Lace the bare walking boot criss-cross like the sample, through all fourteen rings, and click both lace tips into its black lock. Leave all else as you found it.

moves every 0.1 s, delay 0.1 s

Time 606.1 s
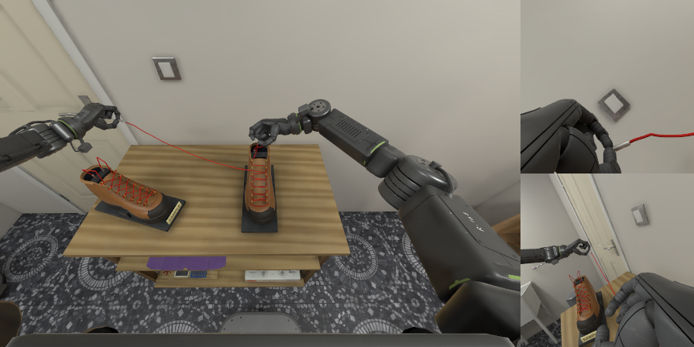C550 R498596358435543438431499572005t515526591i515553592m505536562r492533555l482533550e577575302 L386595389525571566471570435000t514468591i516456592m506463556r491465550l482466546e387553280 E500550

L551496491493502507500
L558496491492502508500
L561496491491502509500t501496498
L562496491491503509500t501495498i501504497
L562497490491503509500m500500499r500500499l500500499
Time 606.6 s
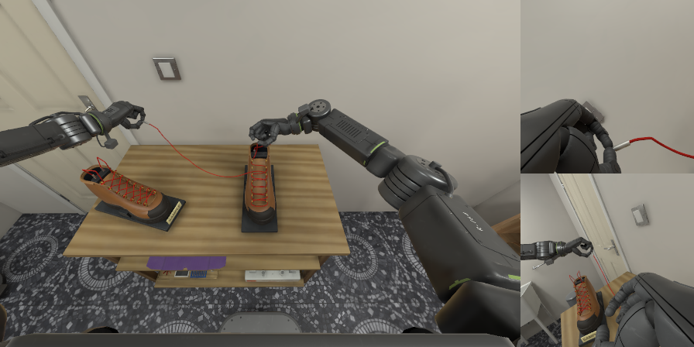C550 R498596359435543437431499572005t515526591i515553592m505536562r492533555l482533550e577575303 L409594385517581557461558429000t515468591i516456592m506463556r491465550l482466546e384546275 E500550

L562497490492503509500i501505497
L561497489493502509500r500499498
L560497485496502509500m500499499l500500499
L558498479500502509500
L555498472506503510500e499515502
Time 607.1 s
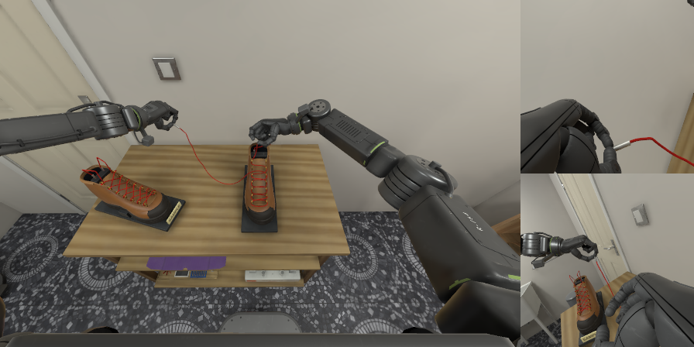C550 R498596358435543437431499572005t515526591i515553592m505536562r492533555l482533550e576575303 L435593380507587548452545425000t515468591i517456592m506463555r491464549l482466544e387539279 E500550

L552498466511503510500i500504497e498520501
L550497463515503510500t500497498i500503498m500501501r500500501
R500500498 L549497461517503510500t500496498l501500501
R492503495 L549498461518503510500i501504498r500501501
R482507492 L549498461517503510500
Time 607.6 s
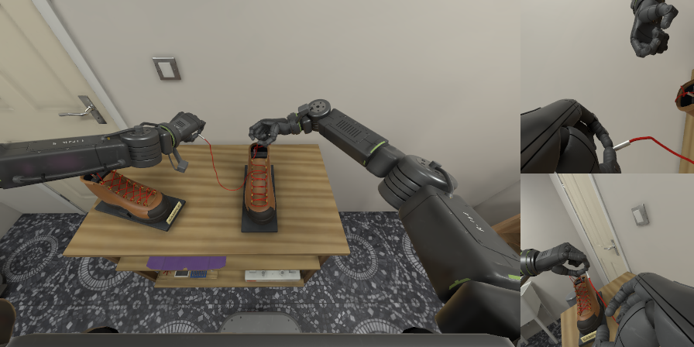C550 R498596359435543438431499572005t515526591i515553592m505536562r492533555l482533550e577575303 L457592365495577564441549436000t515468591i516456592m506463555r492464549l482466545e386547280 E500550

R472511489 L545498464516502509500t501495497i501505497e515512520
R468514486 L539498468514502508500i500505497m500499499r500500499l500500499
R470513485 L529499476511502506500r500499499
R476511486e492505500 L519500483507501504500t501496498i500504497
R484507489 L510500491t501497499i501503498m500500501
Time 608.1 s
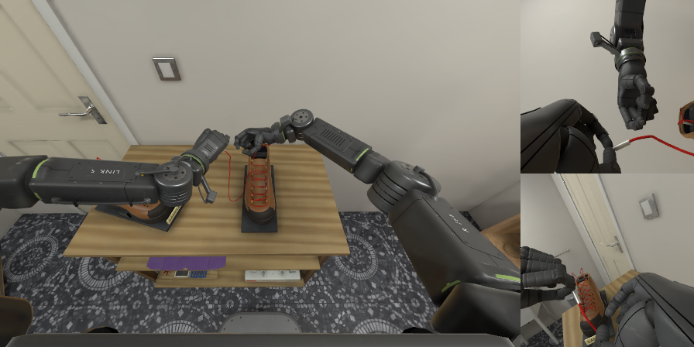C550 R486601354435543437431499572005t515526591i515553592m505536562r492533555l482533550e572579303 L474591351489560579433554450000t514468591i516456592m506462555r492465549l482466544e392554287 E500550

R491504492 Lr500501501l500500501
L502499498i500503498m500501502
Ll500500502
R501500498
hold
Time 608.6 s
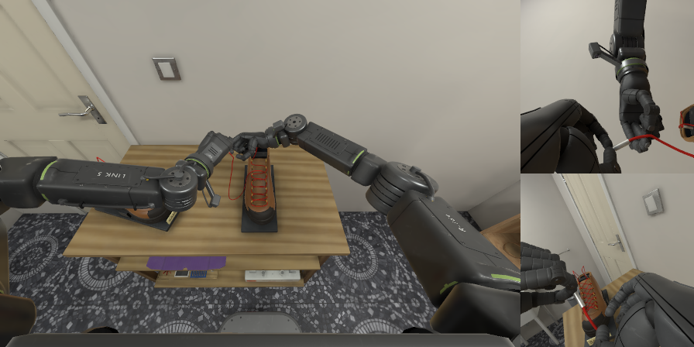C550 R482603352435543438431499572005t515526591i515553592m505536562r492533555l482533550e571579303 L476591350489559580432555450000t515468591i516456592m506463556r492465550l482466545e394555289 E500550

hold
hold
hold
L500500499
L500501500
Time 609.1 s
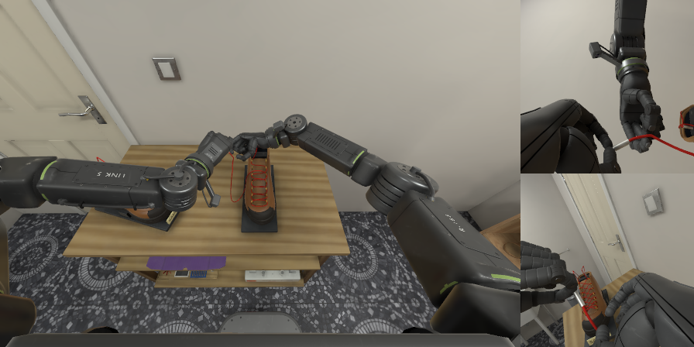C550 R482603352435543438431499572005t515526591i515553592m505536562r492533555l482533550e572580303 L476591350489559580432555450000t515468591i516456592m506463557r492465550l482466546e394555289 E500550

hold
L500500499
hold
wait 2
R499500497
R498502495
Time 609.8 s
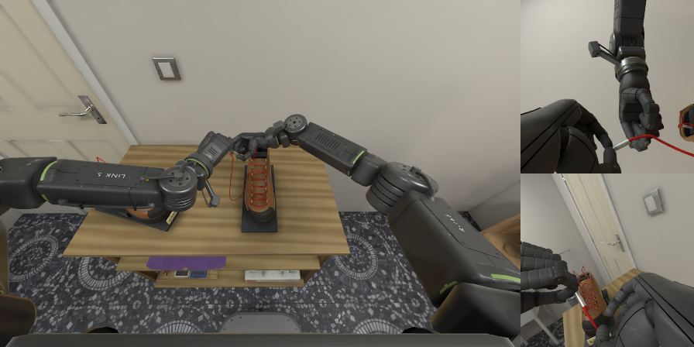C550 R482603352435543438431499572005t515526591i515553592m505536562r492533555l482533550e572579303 L476592350489559580432555450000t515468591i516456592m506463557r492465550l482466546e394555289 E500550

R498504493
R498504492
R498503493
R499502495
R500501496
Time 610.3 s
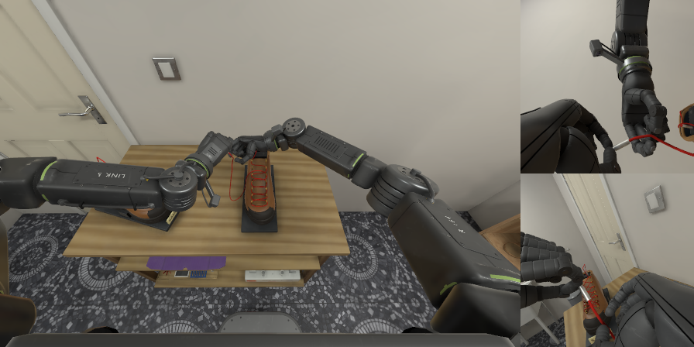C550 R481605349435543437431499572005t515526591i515553592m505536562r492533555l482533550e572581302 L476592350489559580432555450000t515468591i516456592m506463557r492465550l482466546e394555289 E500550

hold
hold
hold
Rt500502500i500497500
Rt500504500i501495500
Ri501495500
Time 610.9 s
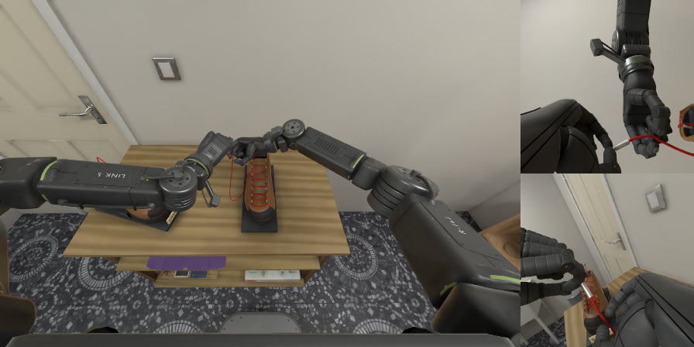C550 R481605349435543438431499572004t515527590i515552592m505536562r492533555l482533550e573581302 L476592350489559580432555450000t515468591i516456592m506463557r492465550l482466546e394555289 E500550

Rt500503500i501494500
Rt500503500i500495500
Ri500495499
Rt500503500i501495499
Rt500504500i501495499
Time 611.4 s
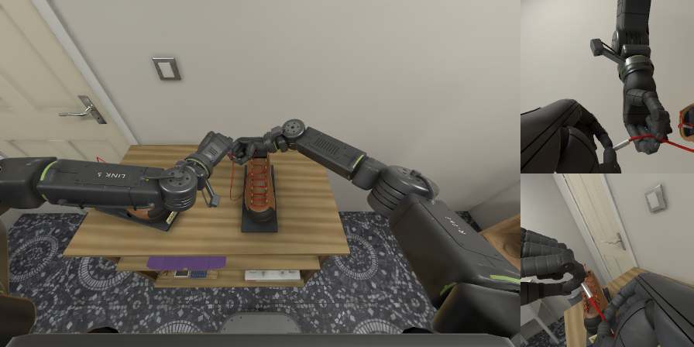C550 R481605349435543438431499572000t515532591i516544592m505536562r492533555l482533550e573581302 L476592350489559580432555450000t515468591i516456592m506463557r492465550l482466546e394555289 E500550

Rt500505499i501495498
Rt500501499i500498498
Rt500504497i500495496m500500499r500500499l500500499
Rt500505497i500494496m500500497r500500497l500500498 Lt500496498r500500501
Ri501494496l501500498
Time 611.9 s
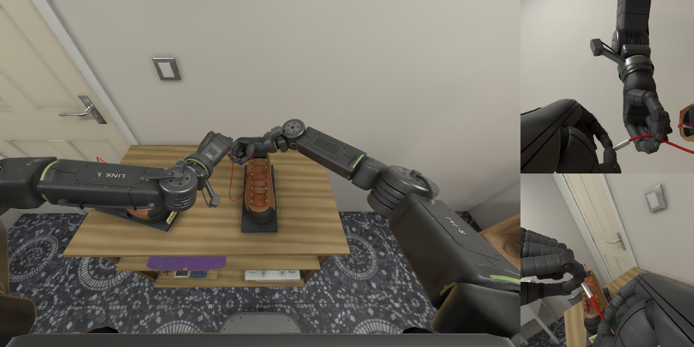C550 R481605349435543438431499572000t515532591i516543592m505536562r492533555l482533550e573581302 L476592350489559580432555450000t515468591i516456592m506463557r492465550l482466546e394555289 E500550

Rm500500497r500500497l501500498
Rm500500497l501500498
Rr500500498l500500498
Rm500500497r500500498l500500498
Rl500500498
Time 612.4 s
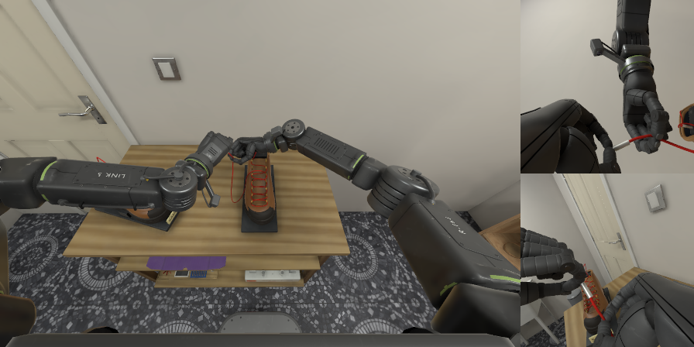C550 R481605349435543438431499572000t515532591i516543592m505537557r492533551l482533546e573581302 L476592350489559580432555450000t514468591i516456592m506463557r492465551l482466546e394555289 E500550

Rm500500498r499501498
Rm500501498l500501499
hold
Rr500501499l500501499 Lt500497499i500502499
Lt500499500i500501500
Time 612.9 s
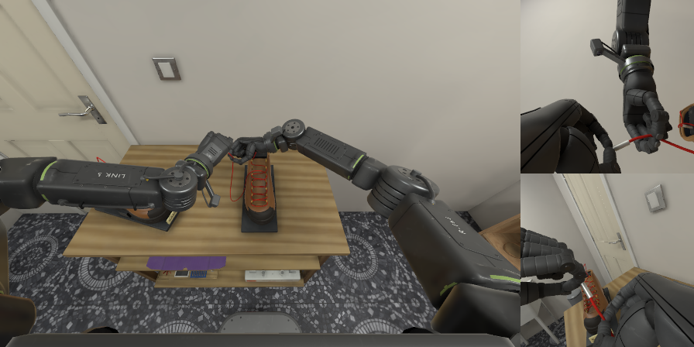C550 R481605349435543438431499572000t515532591i516543592m505537554r491534549l482534544e573581302 L476592350489559580432555450000t514468591i516456592m506463557r492465551l482466546e394555289 E500550

Rr500501499 Lt500501500i500499500
Lt500502500
Lt500503500i500498500
Lt500506500i499492500m500500502r500500502l500500501
Lm500500504l501501502
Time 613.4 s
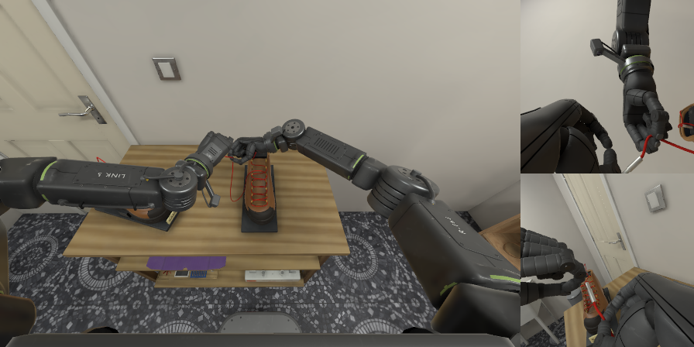C550 R481605349435543438431499572000t515532591i516543592m505538554r492535548l482534544e573581302 L476592350489559580432555450000t514470591i516454592m506463557r492465551l482466546e394555289 E500550

Li499494499m499500504l501501502
Lm499500503r500500502l501501502
hold
Lm500500501r500500502l500500502
Lm500500501l500500501
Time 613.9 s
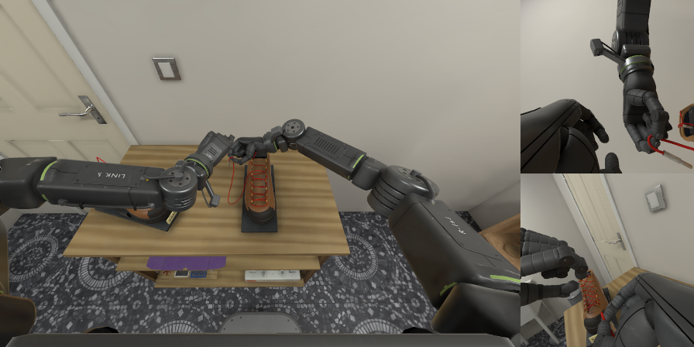C550 R481605349435543438431499572000t515532591i516543592m505538554r492535548l482534544e573581302 L476592350489559580432555450007t514474591i515447592m505464561r492466554l482467549e394555289 E500550

hold
Lr500501501
hold
L500497496
L499495493
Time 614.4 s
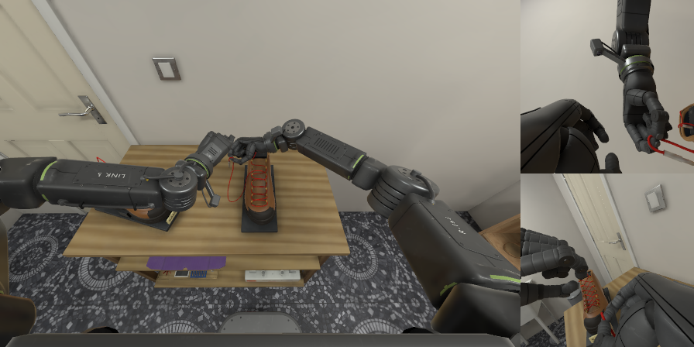C550 R481605349435543438431499572000t515532591i516543592m505538554r492535548l482534544e573581302 L476592350489559580432555450007t514475591i515447592m505464562r492466556l482467550e394555289 E500550

R501499499502498498500 L499494489501501502500
R501497499505495496500 L499495488502501504500
R501496499509491493500 L502500487503503507500
R501495500511489492500 L505505488505504511500e504500504
R501495500513488490500 L508512490507505515500e508500509
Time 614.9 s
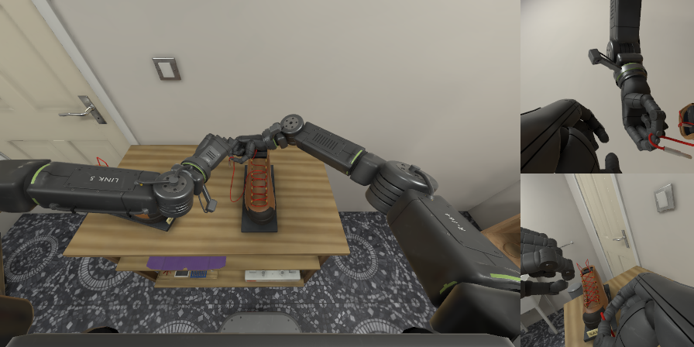C550 R481605349442551436426499567000t515532591i516543592m505538554r492535548l482534544e571579303 L475590346487556582428552453007t514475591i515447592m505464562r492467556l482467550e393554288 E500550

R502495500514488490500 L510516491508506518500
R502495499514487490500 L512518491508507520500
R503495498514487490500 L512519491508507521500e511510510
R502495498514486490500 L512519491508507521500e510515508
R502495498514487489500 L511519492508507520500e508519505
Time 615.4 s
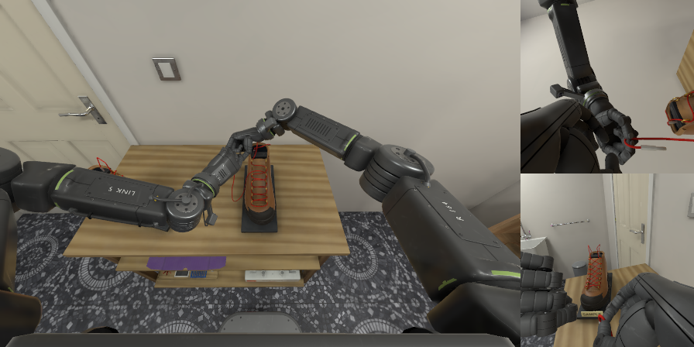C550 R482604349464571440414499551000t515532591i516543592m505538554r492535548l482534544e566571306 L479598343482540590412533467007t514475591i515447592m505464562r492467556l482467550e397556292 E500550

R501495498514487489500 L511518494508507520500e508519504
R501495498513487489500 L510516497509507520500
R502495498513487490500 L509514500508507518500e508511504
R502496498514487490500 L507512502507506516500e505508503
R502496498514487490500 L506507503505505512500e503507501
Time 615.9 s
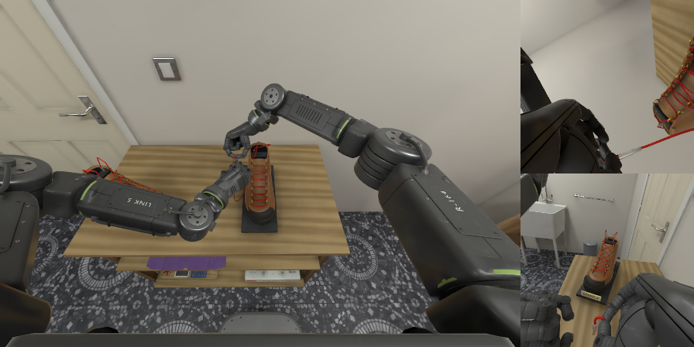C550 R484603349488586451406505533000t515532591i516543592m505538554r492535548l482534544e561564309 L484605342482522596402509480007t514475591i515447592m505464562r492467556l482467550e401563294 E500550

R502496497514487490500 L504504503503503508500
R501495497512488491500
R502496497511489492500
R502497498508492494500
R501498498506494496500
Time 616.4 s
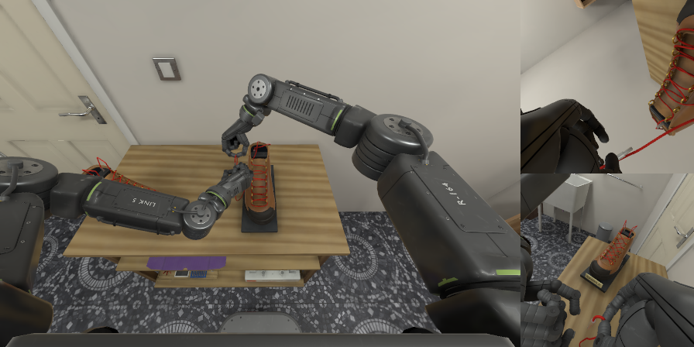C550 R485602350509594468402514516000t515532591i516543592m505538554r492535548l482534544e558557310 L485606343484517597401500483007t514475591i515447592m505464562r492467556l482467550e402565295 E500550

R501499498
hold
hold
hold
hold
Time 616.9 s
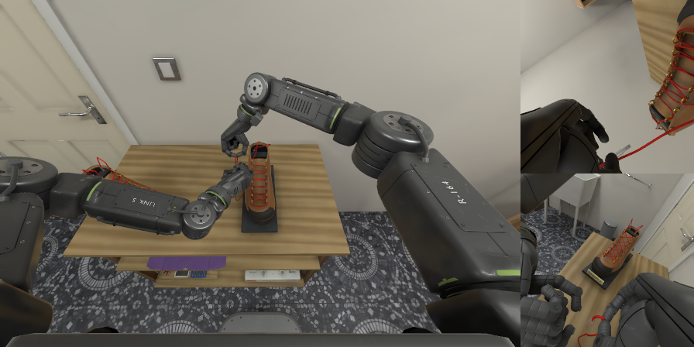C550 R485601350512595472402516513000t515532591i516543592m505538554r492535548l482534544e557556310 L485606343484517597401500483007t514475591i515447592m505464562r492467556l482467550e402565294 E500550

hold
hold
hold
hold
hold
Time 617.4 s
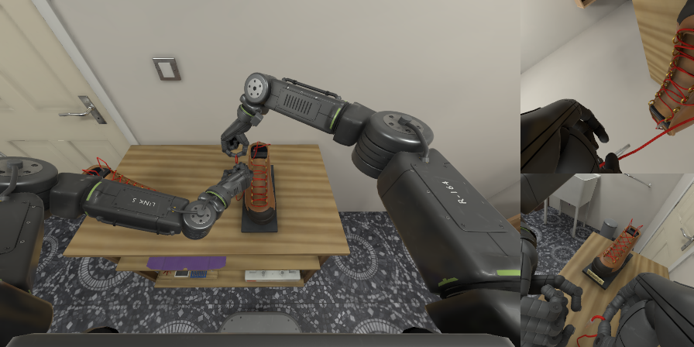C550 R485601350512595472402516513000t515532591i516543592m505538554r492535548l482534544e557556310 L485606343484517597401501483007t514475591i515447592m505464562r492467556l482467550e402565294 E500550

L500499501501500501500
L500498504
L500498507501500502500
L500497508501500502500
L500497509502500502500
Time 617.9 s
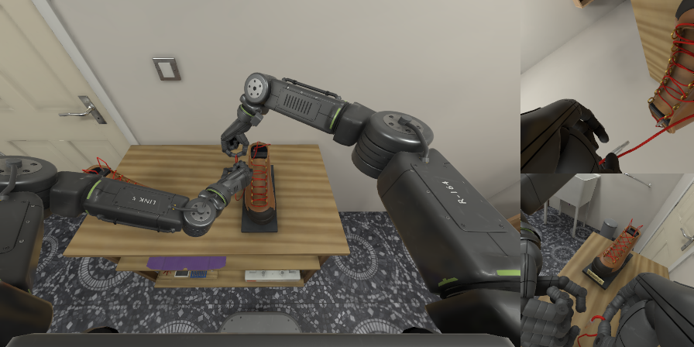C550 R485601350512595472402516513000t515532591i516543592m505538554r492535548l482534544e557556310 L485606345483516597401499483007t514475591i515447592m505464562r492467556l482467550e402564295 E500550

L500497508
L500497506
L500498504
hold
hold
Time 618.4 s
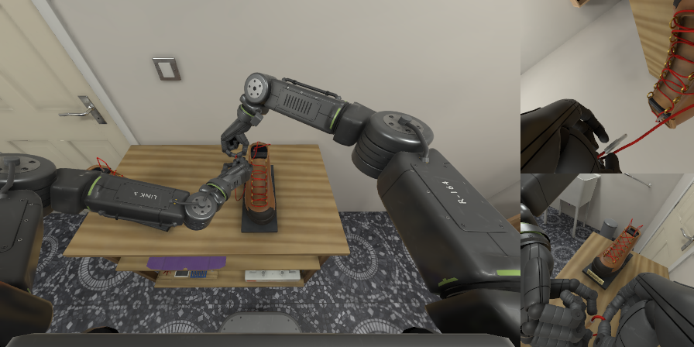C550 R485601349512595472402516513000t515532591i516543592m505538554r492535548l482534544e557556310 L484605348483514598401498483007t514475591i515447592m505464562r492467556l482467550e402564295 E500550

hold
Lt500498499i500503500
Lt500496499i500505500
Lt500496500
Li500505500
Lt500498500i500505500
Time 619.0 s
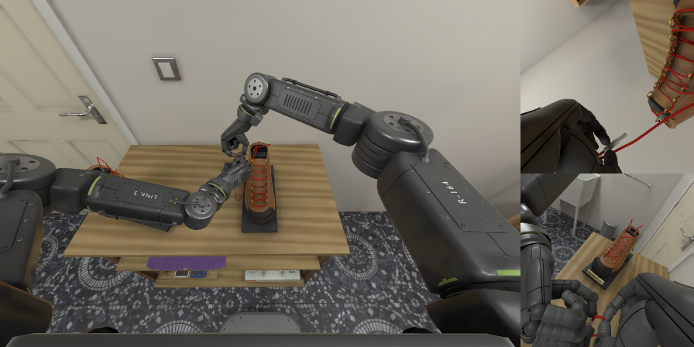C550 R485601350512595472402516513000t515532591i516543592m505538554r492535548l482534544e557556310 L484605348483514598401498483001t514471590i515451592m505464562r492467556l482467550e402564295 E500550

Lt500497500i501505500
Lt500497500i501505499
Lt500499499i500502498
Lt501497497i501504497m500500498r500500498l500500498
Lm500500497
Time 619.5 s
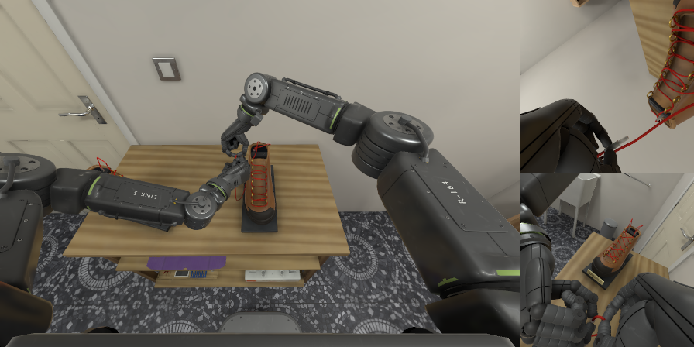C550 R485601350512595472402516513000t515532591i516543592m505538554r492535548l482534544e557556310 L484605348483514598401498483000t514470591i516455592m505464562r492467556l482467550e402564295 E500550

Lt501495498i501504498r500500497
Lm500500497l501500498
Lr500500498
Lm500500497r500500498l501500498
hold
Lm500500498r500500498l500500498
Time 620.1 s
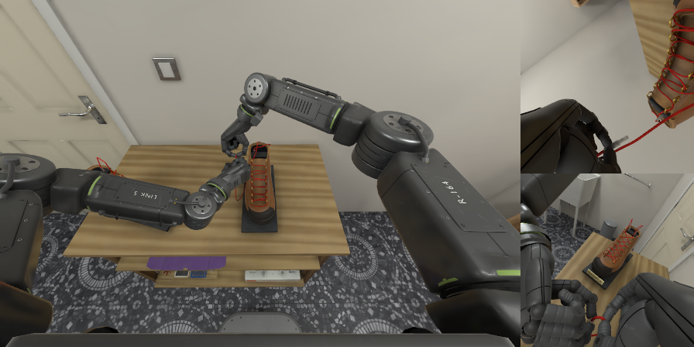C550 R485601350512595472402516513000t515532591i516543592m505538554r492535548l482534544e557556310 L484605348483514598401498483000t514469590i516455592m505464557r492467551l483467546e402564295 E500550

hold
Rt500503498i501498497m500500502r500500501l500500501
Rt500498499i500504499m500499504r500499505l501498502 Lm500499499r500499499l500499499
Rt500494500i499509500m500499507l500499504
Rt500493500i499509500m500499506
Ri499506500m500500504r500500502l500500502
Ri499502500r500500502l500500501 Lr499499499l500499500
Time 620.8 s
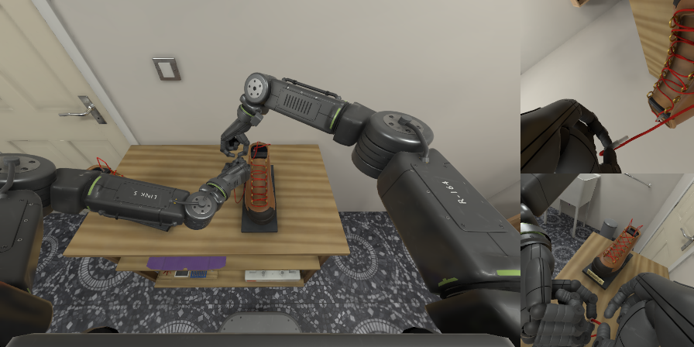C550 R485601350512595472402516513003t515528590i515551592m505536560r492534553l482533547e557556310 L484605348483514598401498483000t514469590i516455592m505463555r492466549l482466544e402564295 E500550

Rl500500501
Rr500500502l500500501
Rt500500501l501500501
hold
Rt500501500l501500501
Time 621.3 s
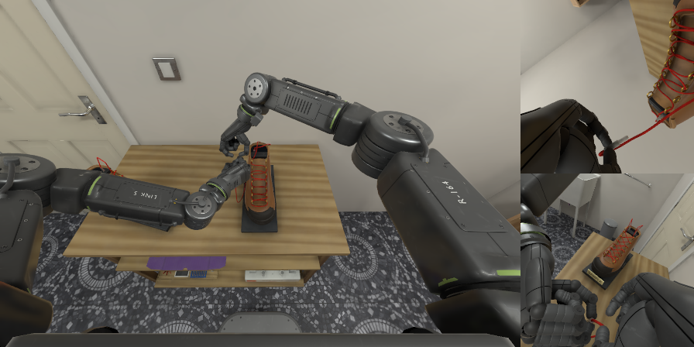C550 R485601350512595472402516513007t515525590i515553592m505536562r492534555l482533549e557556310 L484605348483514598401498483000t514469590i516455592m505463555r491465548l482465544e402564295 E500550

hold
hold
hold
hold
hold
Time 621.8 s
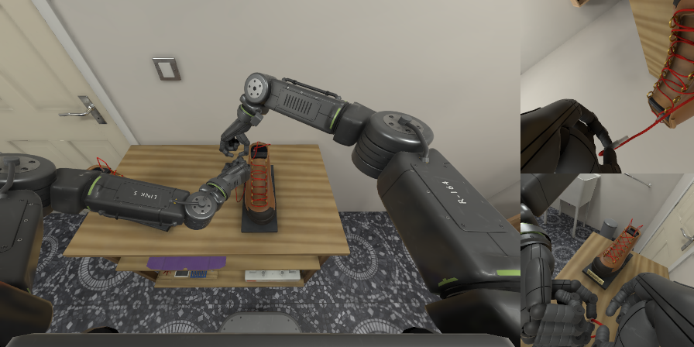C550 R485601350512595472402516513006t515526590i515553592m505536562r492534556l482533550e557556310 L484605348483514598401498483000t514469590i516455592m505463555r491465548l482465544e402564295 E500550

hold
hold
hold
hold
R504495500e498495501 L500500501499499497500
R507491503e502490499 L500501502498498493500
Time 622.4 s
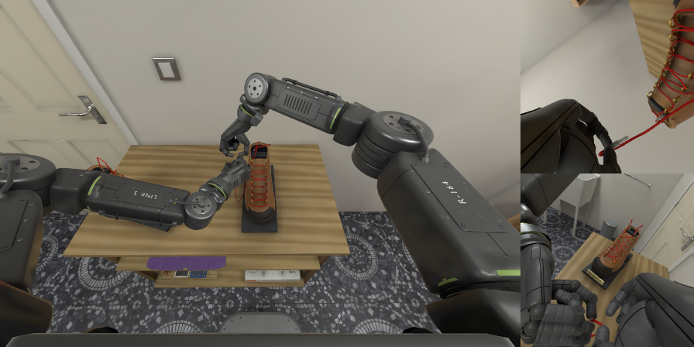C550 R485601350512595472402516513006t515526590i515553592m505536562r492534556l482533550e557556310 L484605348483514598401498483000t514469590i516455592m505463555r491465548l482465544e402564295 E500550

R511489505502502500500 L500502504496497489500
R514490506504505500500 L499503505495497487500e499507498
R516493506507509501500 L499503506494496486500e499506498
R517498505510512501500 L499504506493496484500e500506498
R517503503512515501500 L499504506493496484500
